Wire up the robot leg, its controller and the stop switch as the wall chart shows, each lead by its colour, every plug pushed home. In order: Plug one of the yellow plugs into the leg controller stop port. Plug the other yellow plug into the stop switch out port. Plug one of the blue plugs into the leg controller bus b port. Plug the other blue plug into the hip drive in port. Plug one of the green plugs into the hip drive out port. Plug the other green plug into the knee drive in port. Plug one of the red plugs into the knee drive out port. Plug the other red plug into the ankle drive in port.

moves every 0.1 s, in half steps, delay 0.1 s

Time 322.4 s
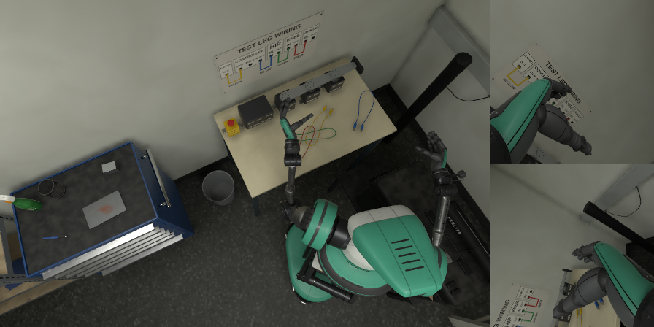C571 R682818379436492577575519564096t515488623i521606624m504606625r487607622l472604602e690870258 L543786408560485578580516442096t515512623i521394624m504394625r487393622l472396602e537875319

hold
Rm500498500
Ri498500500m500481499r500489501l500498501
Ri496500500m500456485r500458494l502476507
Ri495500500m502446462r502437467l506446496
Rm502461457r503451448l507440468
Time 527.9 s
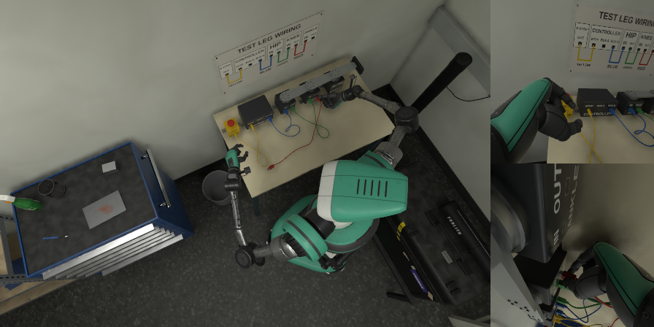C571 R586889479401507510508599507000t517537624i516559625m507546562r490543555l478542551e666820406 L481851389549563560555531422013t515473624i515433625m506457574r490460566l478461560e483864265

R486490520
R484488520
R484488520t503531484i507465481
hold
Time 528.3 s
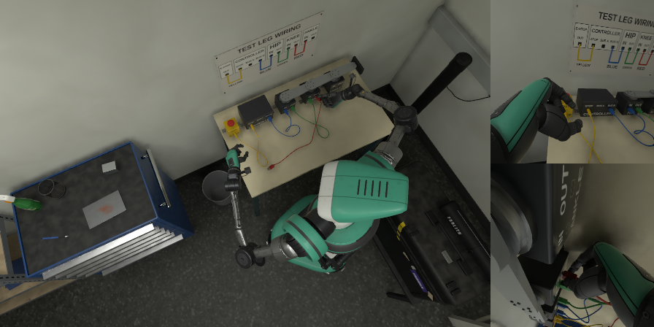C571 R586889481401507510508599506000t516539623i515560626m507546562r490543555l478542551e665820407 L481851389549563560555531422013t515473624i515433625m506457574r490460566l478461560e483864265

hold
hold
hold
R495494503t502517493i504479492 L520502524500514500500
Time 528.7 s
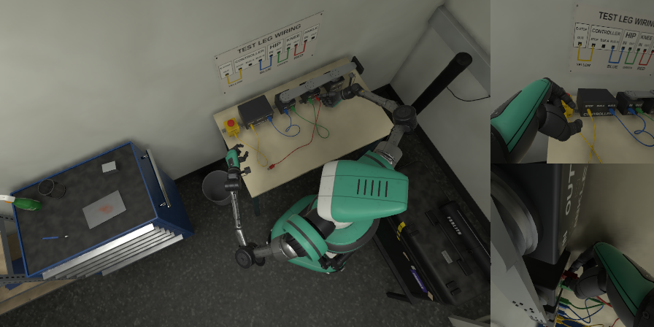C571 R585889481401508510508599506000t515540623i515561626m507546562r490543555l478542551e664820407 L481851389549563560555531422013t515473624i515433625m506457574r490460566l478461560e483864265

R500498498t500502500i500498500 L542502545500530500500
R500500498t500499500i500501500 L556500558500538500500
R502500500t499498500 L558498560500538500500
R518498500t500498499i500501499 L557498558500536500500
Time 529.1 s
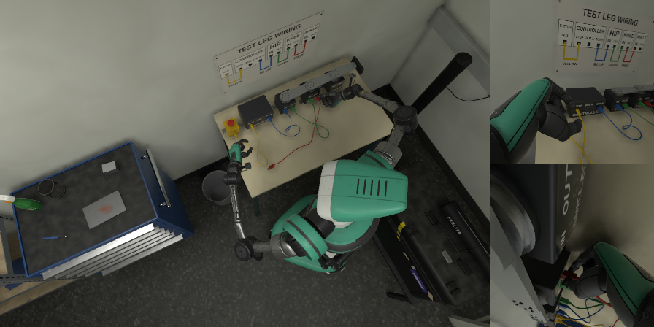C571 R585889481401507510508599507001t515538624i515563627m507546562r490543555l478542551e665820407 L488851396558563551541531414013t515473624i515433625m506457574r490460566l478461560e482864274

R537492499t500498499i500501499 L554498553500534500500
R547472499498502500500t500492500i500505499m500500502r500499502l500499501 L535498533500522500500
R542448496495504503500t500492501i500503499m500497505r500498506l501498505
R522436490486512510500t500493502i500501500m500498508r500499504l500498503 L501498498
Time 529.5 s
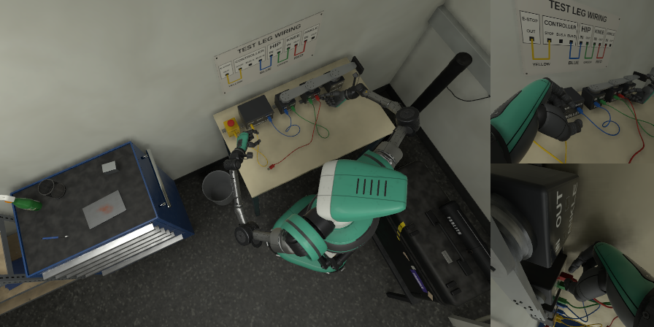C571 R591887481401507511507600506006t515535623i515565626m507546563r490543556l478542551e669820404 L499851406568563536520531407013t515473624i515433625m506457574r490460566l478461560e483863290

R500440482479520513500m500500506r500497504l500498505
R485464479475524514500m500500502r500498504l500499504
R482488478473524517500m500500502
R484502477471524517500
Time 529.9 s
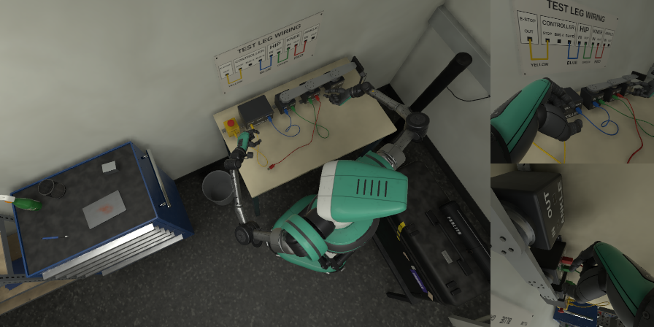C571 R593875479403501523499600493012t515528625i515567626m507544570r490539562l478539557e676819397 L500851405568563536520531407013t515473624i515433625m506457574r490460566l478461560e483863290

R484502475471524517500m500500502r500500502l501500502
R481500472471522515500m499500502
R480502470471520515500m499500502r500501501
R478502468471520515500m500500502r500501501
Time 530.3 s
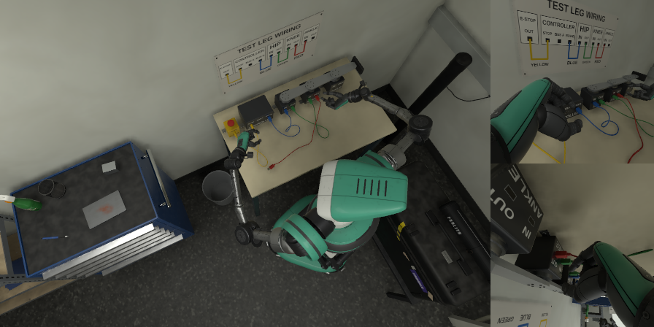C571 R590875474408496539485595474012t515528625i515567626m507543572r490539565l479539560e678820394 L500851406568563536520531407013t515473624i515433625m506457574r490460566l478461560e483863290

R478502468471522515500
R475500467471520515500
R475498467469520516500
R475498465468520514500
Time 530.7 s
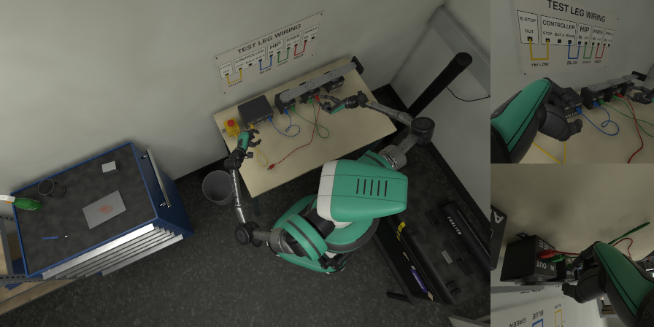C571 R586876468415496553469586458012t515528625i515567626m507543574r490540566l479539560e680820392 L499851406568563536520531407013t515473624i515433625m506457574r490460566l478461560e483863290

R473498465468518514500
R473500464468518514500
R473500464468518514500
R472498462468518512500
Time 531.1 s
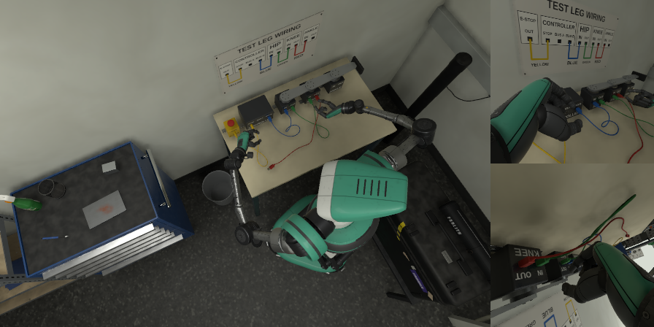C571 R581876462424501564455570445012t515528625i515567626m507543574r490540566l479539560e682820390 L499851406568563536520531407013t515473624i515433625m506457574r490460566l478461560e483863290

R472498462468518512500
R470498460468518512500
R468498461466518512500
R468498461466518512500
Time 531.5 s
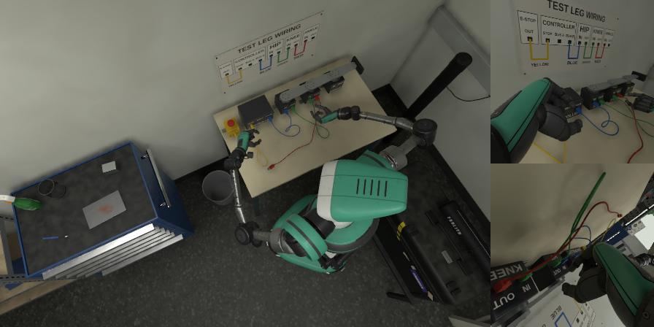C571 R575876454432510573441552438012t515528625i515567626m507543574r490540566l479539560e682819389 L499851406568563536520531407013t515473624i515433625m506457574r490460566l478461560e483863290

R468498461467518510500
R468500461467518510500
R466498461466518511500
R464496462466518512500
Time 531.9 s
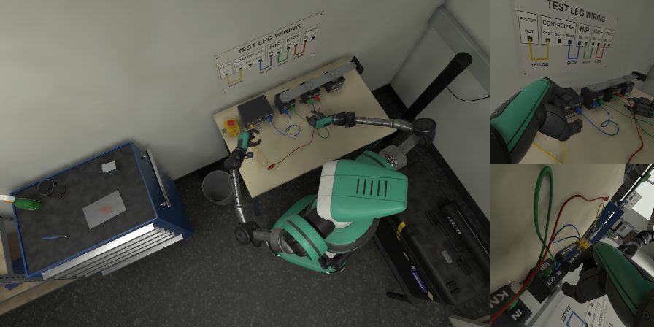C571 R569877446441524577430532436012t515528625i515567626m507543574r490540566l479539560e681819391 L499851406568563536520531407013t515473624i515433625m506457574r490460566l478461560e483863290

R467498465469516510500
R478496479481510507500
hold
hold
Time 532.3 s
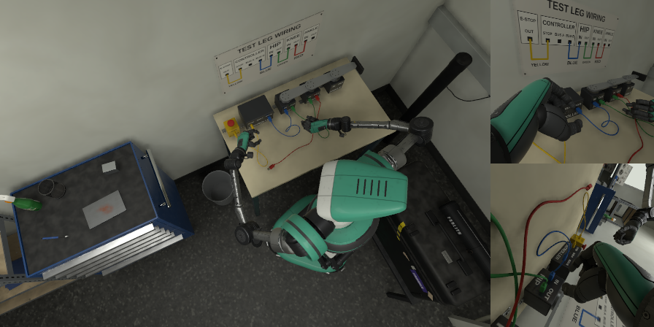C571 R563877440447536577421514440012t515528625i515567626m507543574r490540566l479539560e680821393 L499851406568563536520531407013t515473624i515433625m506457574r490460566l478461560e483863290

hold
hold
hold
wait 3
R485498487486506503500
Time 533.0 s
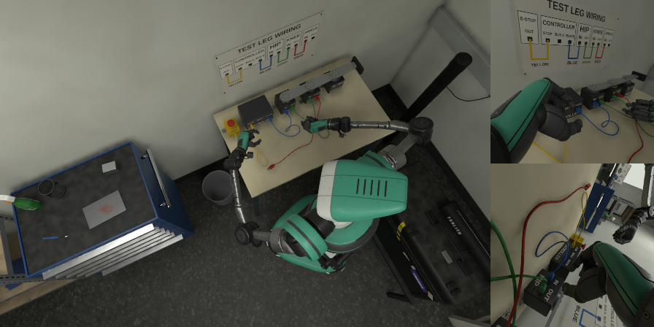C571 R563877440447536577421513440012t515528625i515567626m507543574r490540566l479539560e680821392 L499851406568563536520531407013t515473624i515433625m506457574r490460566l478461560e483863290

R469498473471514507500
R459496467465518509500
R459498469465518509500
R459498469467518508500
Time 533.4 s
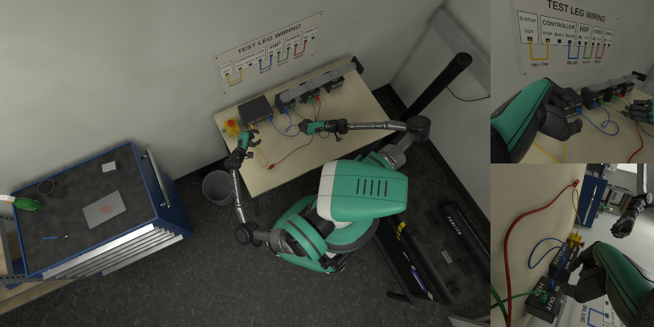C571 R558877435451546574416501445012t515528625i515567626m507543574r490540566l479539560e677822395 L500851406568563536520531407013t515473624i515433625m506457574r490460566l478461560e483863290

R462498470467518508500e462480536
R460498471465518509500e466496531 Le500504500
R460500471463518507500e466504529
R457500467461522508500e462506530
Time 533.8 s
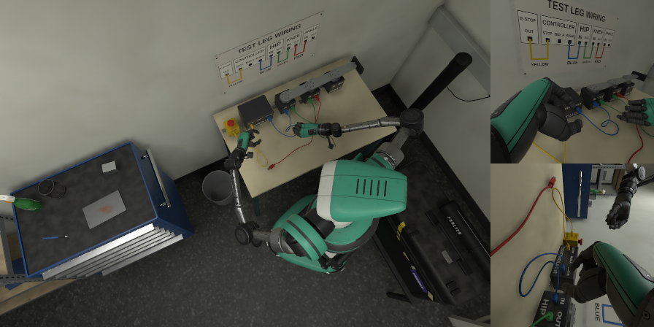C571 R550877430457559568411485457012t515528625i515567626m507543574r490540566l479539560e671819402 L499851406568563536521531407013t515473624i515433625m506457574r490460566l478461560e483864290

R456498465463522507500e458506531
R464496470467520508500e461500526
R466498469467518508500
R466498469467518506500
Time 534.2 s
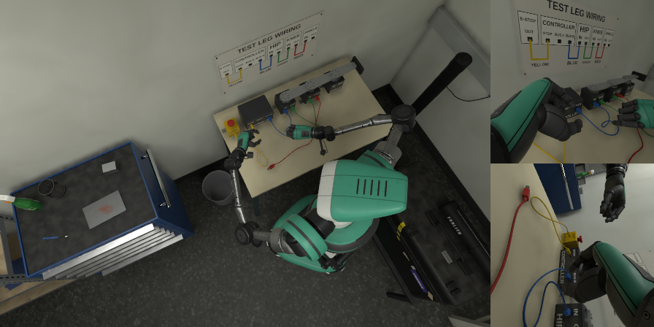C571 R542878422462574556407471477012t515528625i515567626m507543574r490540566l479539560e662820408 L499851406568563536521531407013t515473624i515433625m506457574r490460566l478461560e483863290

R468500469465518507500
R470498468467520506500
R472500468467520506500
R473500467466520504500
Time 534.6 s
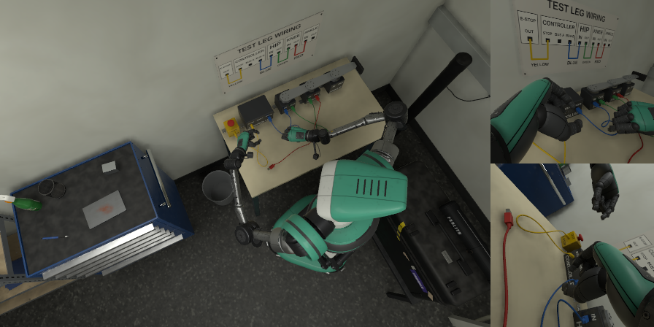C571 R536878415465584541407463497012t515528625i515567626m507543574r490540566l479539560e655820413 L499851406568563536520531407013t515473624i515433625m506457574r490460566l478461560e483863290

R474500469466520504500
R476498469468520504500
R477500466468520504500
R479498466466520504500
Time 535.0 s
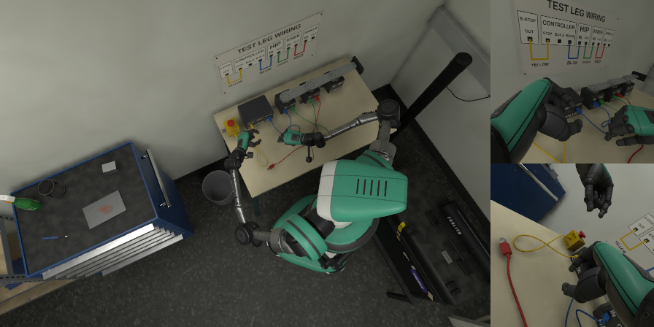C571 R530879408467591525410462520012t515528625i515567626m507543574r490540566l479539560e648821416 L499851406568563536520531407013t515473624i515433625m506457574r490460566l478461560e483863290

R482500467466522504500
R484500469466522504500e473502509
R484500469467522502500e471502509
R485500473467522502500
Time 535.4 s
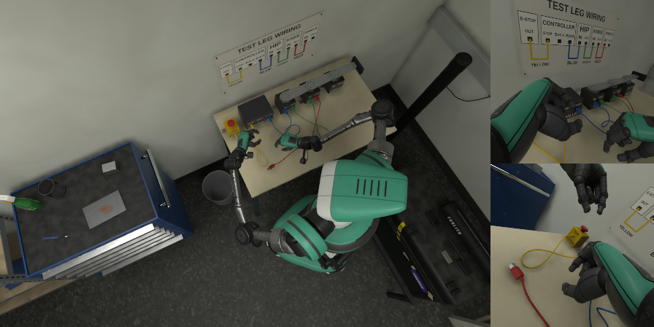C571 R526879401466594507416466542012t515528625i515567626m507543574r490540566l479539560e642823418 L499851406568563536521531407013t515473624i515433625m506457574r490460566l478461560e483863290

R487500472467522502500
R489502474467522502500
R489502474467522500500
R492512475467524500500
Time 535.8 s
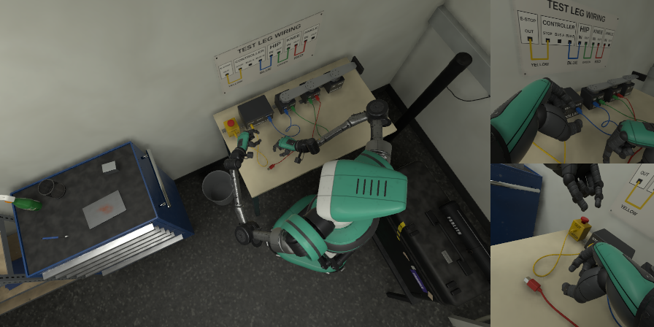C571 R524879394465593490424477561012t515528625i515567626m507543574r490540566l479539560e637825419 L499851406568563536520531407013t515473624i515433625m506457574r490460566l478461560e483863290

R494524475469524499500
R499532471469522501500
R505530472471522501500
R507518480480514501500
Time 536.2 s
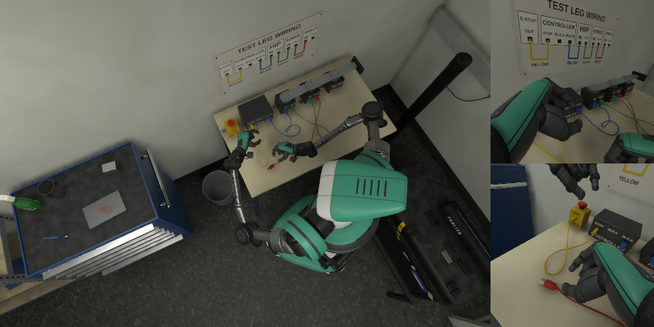C571 R522883388461589475436493576012t515528625i515567626m507543574r490540566l479539560e633829419 L499851406568563536521531407013t515473624i515433625m506457574r490460566l478461560e483863290

hold
hold
R500500500
R498504499t500497500i500502500
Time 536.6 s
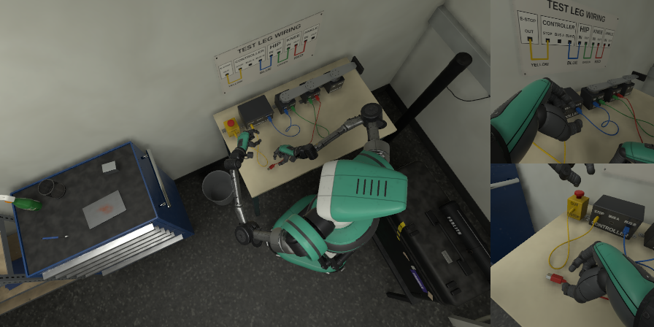C571 R523886386459586470440500580012t515528625i515567626m507543574r490540566l479539560e634831418 L499851406568563536520531407013t515473624i515433625m506457574r490460566l478461560e483863290

R487520491t500493500i500507500e478506501
R477538481
R472548480
R477548483
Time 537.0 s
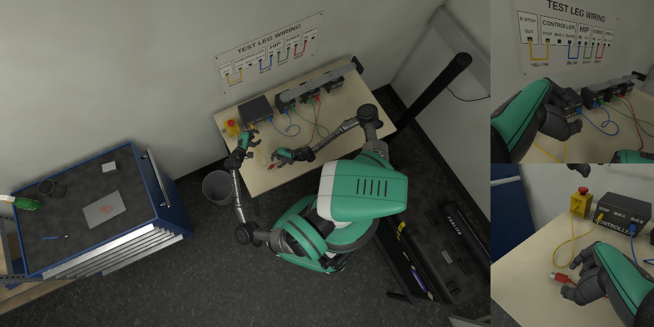C571 R520891383459586470440500580021t515522625i515573626m507543574r490540566l479539560e630833418 L500851406568563536520531407013t515473624i515433625m506457574r490460566l478461560e483863290

R487538491
R497526495t500505500i499497500
R502514500t500507500i499495500
R502508500t500507500i500494500
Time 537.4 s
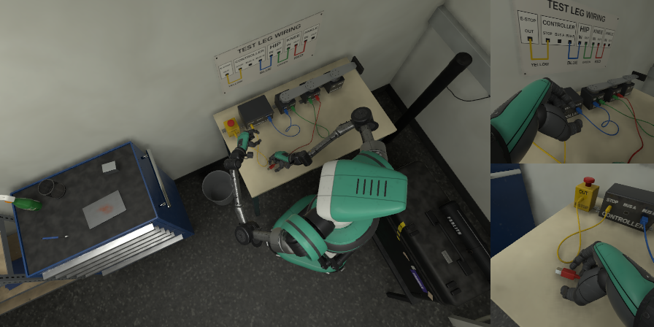C571 R517897381459586470440500580020t515523625i515573626m507543574r490540566l479539560e625839417 L499851406568563536520531407013t515473624i515433625m506457574r490460566l478461560e483863290

Rt500506500i500493500
Rt499506500i500493500
Ri500492499
Rt499506499i500491499
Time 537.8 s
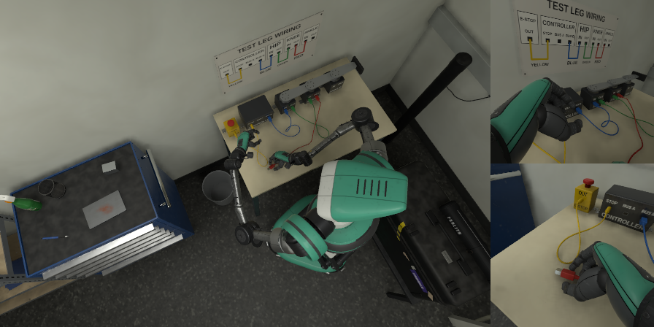C571 R517897382458586470440499580011t516530625i515570626m507543574r490540566l479539560e625839417 L500851406568563536520531407013t515473624i515433625m506457574r490460566l478461560e483863290

Rt499506499i500491499
Ri500494500
Rt499502500i500494500
Rt500505498i501493498l500500499
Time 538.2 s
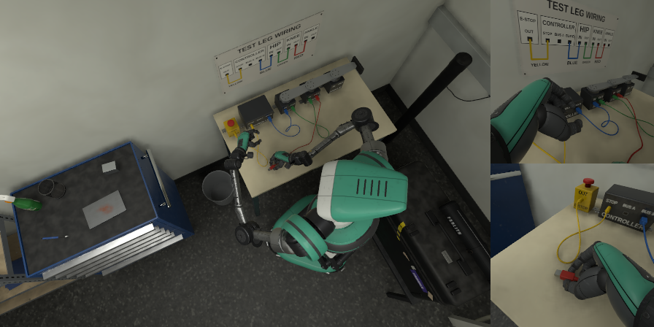C571 R517897382458586470440499580003t515534625i515563626m507543574r490540566l479539560e625839417 L500851406568563536520531407013t515473624i515433625m506457574r490460566l478461560e483863290

R501504498t501513495i502486494m500500497r500500497l500500497
R501500498t502521492i504479491
R501494498m500500497r500500497l501500497
R500486500m500500497r500500497l501501497
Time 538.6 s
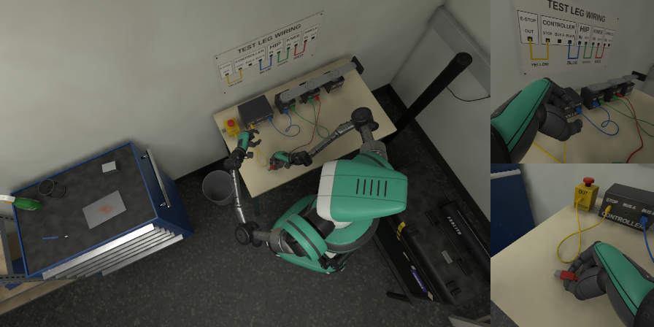C571 R517898382459586470440500580001t516535624i516561625m507543571r490540563l479539557e625839417 L499851406568563536521531407013t515473624i515433625m506457574r490460566l478461560e483863290

R499464506500502500500t501513495i501486495m500500497e497478505
R501444514500508500500t502508497i500492497m500500497r500500497l500500498e502468510
R518428533500518500500m500500497r500500497l500500498e520464507
R537422549500528502500m500500497l500500498e542464504
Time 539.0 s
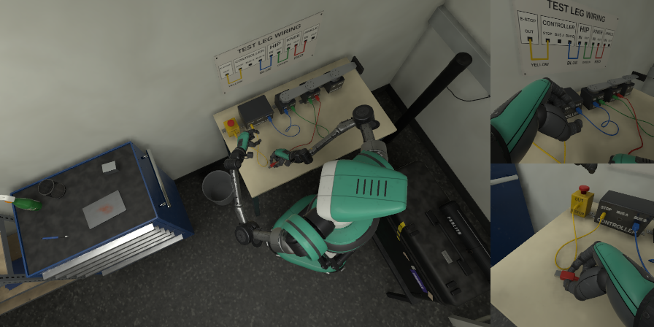C571 R518889383458586471443500582002t515535624i516561625m507544568r491540560l479540554e626835418 L499851406568563536520531407013t515473624i515433625m506457574r490460566l478461560e483863290

R549426564502534501500t501510497i501490497m500500497r499501497l500501498
R549440572502536501500t501512497i501488497
R542466588500536502500t502514496i502486496m500501498l500501499
R539490600500536500500t502516494i503484494r500501499l500501499
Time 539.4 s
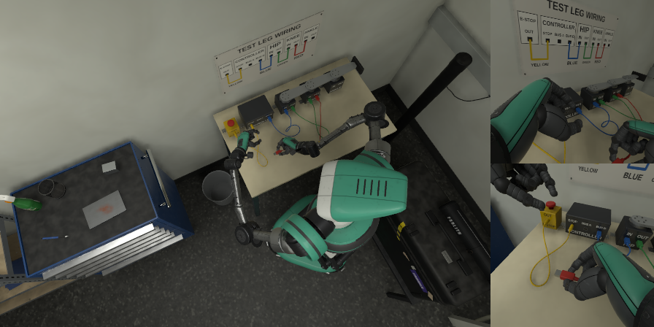C571 R527876397451586483464498593002t516535624i515561625m507544564r490541557l479541552e636829418 L500851406568563536520531407013t515473624i515433625m506457574r490460566l478461560e483863290

R543502601500536500500t502514495i503486495m500501499e545486489
R552502592502536501500t501508497i501492497r500502499
R560500584502536501500
R566500576502536501500
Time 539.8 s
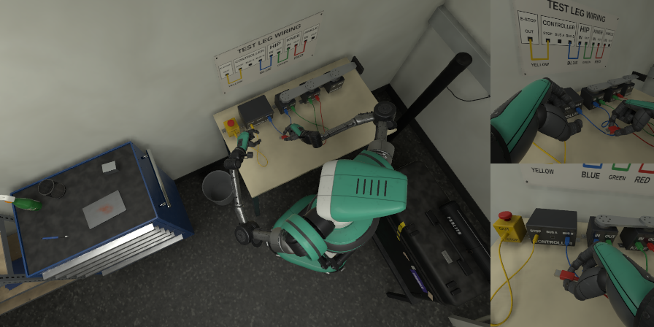C571 R536876418447585496489498599003t516535624i516561625m507545563r490542556l478542551e646826416 L499851406568563536521531407013t515473624i515433625m506457574r490460566l478461560e483863290

R571500571502536500500
R574500568502536500500
R575500564502536500500
R579502561502536501500
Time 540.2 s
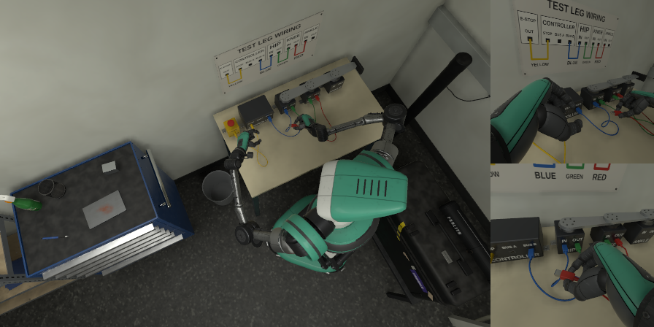C571 R551876433448585510515497599003t516535624i515561625m507545563r490543556l478542551e656825412 L499851406568563536521531407013t515473624i515433625m506457574r490460566l478461560e483863290

R580500559504536501500
R582500558504536499500
R584500556502536500500t501510497i501490497
R585502553502536500500t501509498i501491498
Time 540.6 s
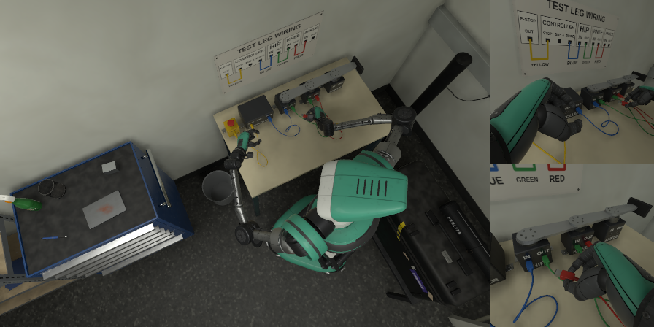C571 R568876446452584525539495592003t516535624i515561625m507545563r490543556l478542551e664823407 L499851406568563536520531407013t515473624i515433625m506457574r490460566l478461560e483863290

R587502551502536500500
R588500548502536500500
R588498546502536500500
R586500547502536500500
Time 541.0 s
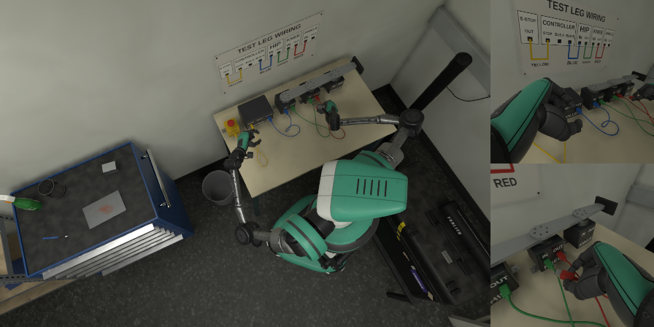C571 R586876457459583537561494579003t516535624i515561626m507545563r490543556l478542551e671820402 L499851406568563536520531407013t515473624i515433625m506457574r490460566l478461560e483863290

R582506550504536499500
R579512555504536499500
R572520565501536498500
R566528574501536498500
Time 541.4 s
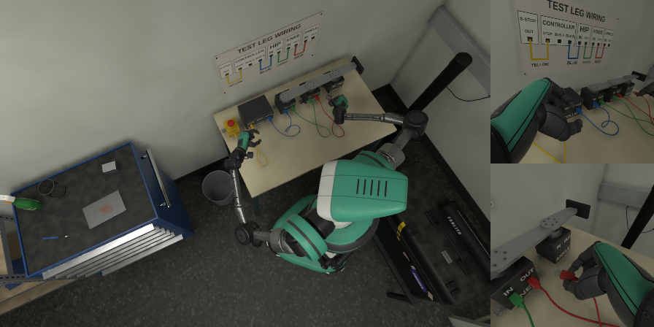C571 R603878468470583548579493561003t516535624i515561626m507545563r490543556l478542551e674818399 L499851406568563536521531407013t515473624i515433625m506457574r490460566l478461560e483863290

R555534575501532498500t501510497i502490497
R544536570502528500500t501512496i502487496
R524532548502518500500t501514495i502485495e473512523
R508526525t502516494i503483494e481506515
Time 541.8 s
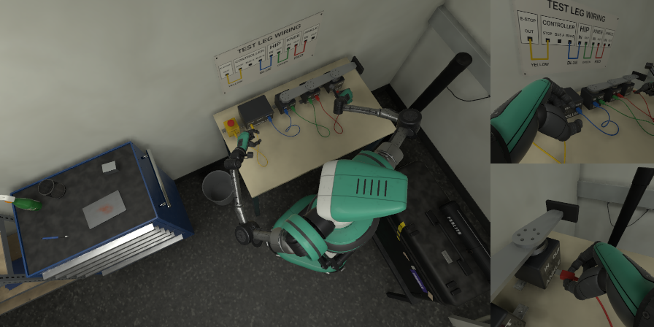C571 R614885483482583553590493543003t516535624i515561626m507545563r490543556l478542551e669821403 L499851406568563536521531407013t515473624i515433625m506457574r490460566l478461560e483863290

R498514509t502518493i503482493e490500509
Rt501511497i502488496
Rt500507498i501491497
hold
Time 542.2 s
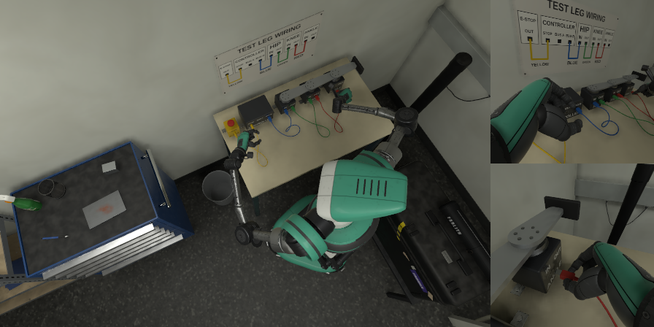C571 R614888485483582554591492541003t516535624i515561625m507545563r490543556l478542551e667822405 L499851406568563536520531407013t515473624i515433625m506457574r490460566l478461560e483863290

Rt501509497
hold
R496502499502498500500
R492504500501498498500
